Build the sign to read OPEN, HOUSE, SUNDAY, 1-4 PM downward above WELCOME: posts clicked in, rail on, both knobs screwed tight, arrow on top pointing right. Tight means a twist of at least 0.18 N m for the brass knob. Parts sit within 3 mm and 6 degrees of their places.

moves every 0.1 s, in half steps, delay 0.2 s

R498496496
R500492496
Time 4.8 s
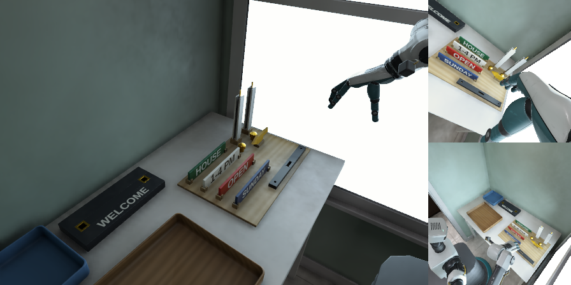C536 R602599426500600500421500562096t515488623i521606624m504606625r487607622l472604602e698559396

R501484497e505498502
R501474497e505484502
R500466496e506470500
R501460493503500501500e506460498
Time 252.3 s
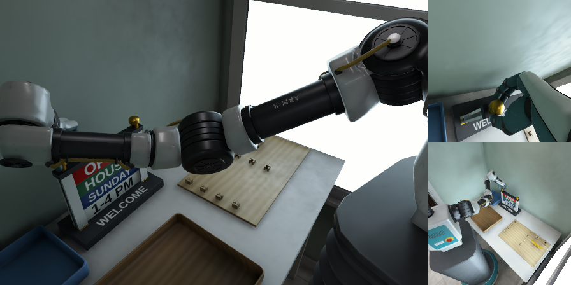C536 R417611383500600501465499594030t512523624i524569625m506568625r490542556l478542551e505585366

R506494498499386498500
R505496496499386498500
R504496494497392499500t501500500m500502500r500500502l500499501
R503496492497400499500t502500500i500501500r500498506l501498505
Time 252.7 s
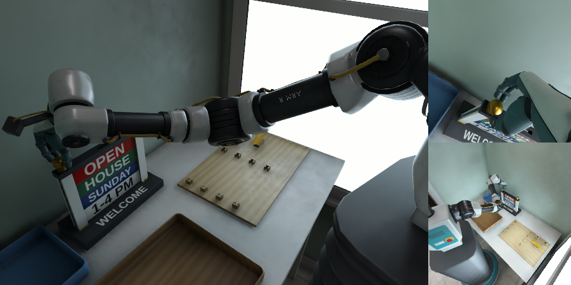C536 R417611384500600501409500541032t512522624i524570625m506569625r490542556l478542551e516583395

R504494494497408499500r500499504l500499504
R503494497498418501500t502500500l500499503
R502494499498426501500r501498503l500500502
R500496500497432499500r501498504
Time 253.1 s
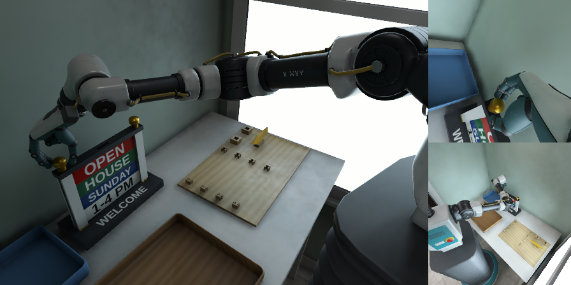C536 R418611383500600501403500474034t514522624i524571625m506571625r490541561l478540555e519566410

R501496497497434499500l501500502
R503496497498434501500r500500502
R504496498500434500500r499501502l501499503
R505496496500446500500l500500502
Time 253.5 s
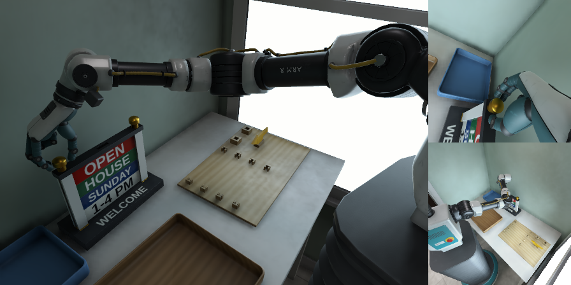C536 R418611383501600500423501436034t515522624i524571625m506571625r491539565l478540557e516567406

R504496494500470500500r500501501
R506496498
R506496500
R505496502501500502500
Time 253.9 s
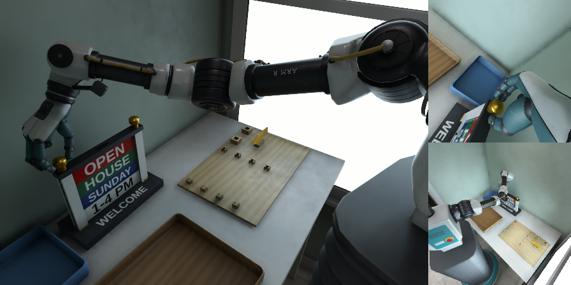C536 R417611382501600500447500415034t515522624i524571625m506571625r490540566l478540559e507568395

R504496500
hold
R504496498500504500500t500504500i500497500m500496500
R504496498500508500500
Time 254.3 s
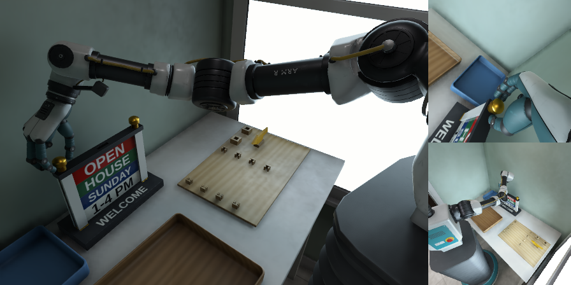C536 R417611383500600500447500415034t515522624i524571625m506571625r490540566l478540559e507568395

R504496500500520500500m500496500
R504496500500544500500t500503500i500497500m500496500
R504496500500562500500t500503500
R506496498500566500500t501500500i500501500m500501500
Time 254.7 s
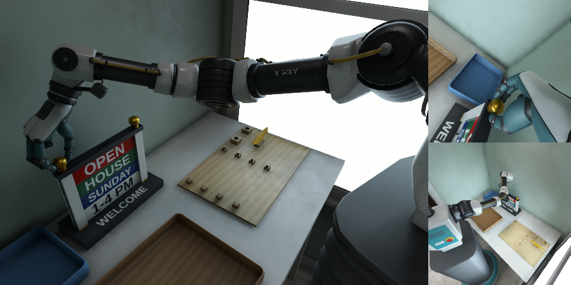C536 R417611383500600500433500426026t515526624i524568625m506567625r490540566l478540559e512568401

R506496498500566500500t502517495i499493498m499493497r500500498l501500499
R503496497500568500500t504534486i498484495m499484493r500500497l500500497
R503496497501570502500t506544477i497477492m499477489l501500497
R503496497501578502500t506541478m499479490r500500497
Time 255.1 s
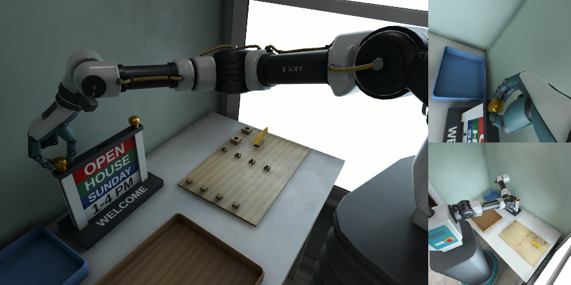C536 R418611383501600500406501466021t515529623i524566625m506565625r490540565l479540558e519566410

R501496497500588500500t506541479m499479490r500500497l501501498
R499496498500598500500t506536484i496481494m499481492l500500498
R499498498500608500500t505530488i497485495m500486494r500500497l500500498
R499498498500612500500t504523492i497489497m499490496r500500497l500500498
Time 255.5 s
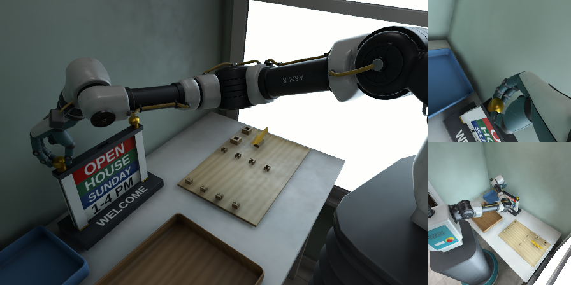C536 R418611383500600500404500528020t514530624i525565625m506564624r490540561l479540555e518579400

R499498498499614498500t502517495i498493498m500494498l500501498
R501498497501608497500t502512497i498495499m501497499r500501497l500501498
R501498497501596497500t502509498i499497499m501499500l500501498
R501498497502582499500t502507499i499499500m500499500
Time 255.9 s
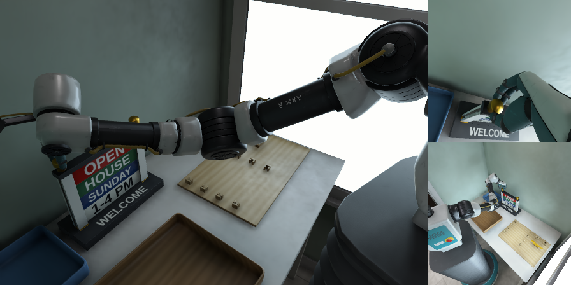C536 R418611383499600499447501585021t514528624i524565625m506563625r491540559l479541553e510587378

R503498497502560499500t503506499m500499500r499502499
R503498497501530497500t504510498m500498499
R504498498t504511497i499498499m500497499
Rt505512497i499496499m500496499
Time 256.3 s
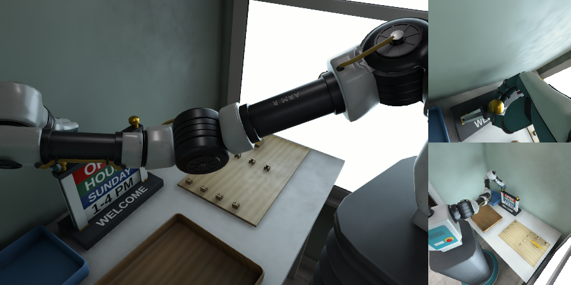C536 R417610383500600500497500600023t513527624i523566625m506565625r490542557l478541551e499577357

Rt505515496i499495498m500495498
R504498498500496500500t502507498i500497499m500497499
R504498498500492500500t499500500i501500500m500501500
R502498499497472499500t499497500i500502500m500503500
